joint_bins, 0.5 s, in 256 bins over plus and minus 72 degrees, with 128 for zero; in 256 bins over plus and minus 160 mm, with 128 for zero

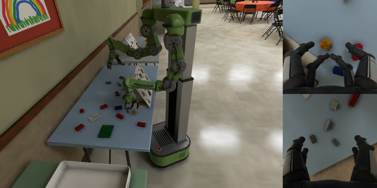R joints 46 -19 78 55 118 151 46, 359 -487 992, 0 0 -100, 90 43 0, 126, tips 18 -74 147, 18 74 147, -18 74 147, -18 -74 147. L joints -24 -17 25 92 136 125 -4, 373 67 814, 0 0 -100, 96 28 0, 82, tips 18 49 146, 18 -49 147, -18 -8 147, -18 8 147. Torso joints 783. Base. Camera 649 1161 1680, -27 -80 -54, -93 36 -6

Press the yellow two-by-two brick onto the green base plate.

128 128 128 128 128 128 128 255 128 128 128 128 128 128 128 128 128 128 128 128 127 132 121 131 128 128 201 165 128 128 128 128 128 128 128 128 128 128 128 128 128 128 128 128
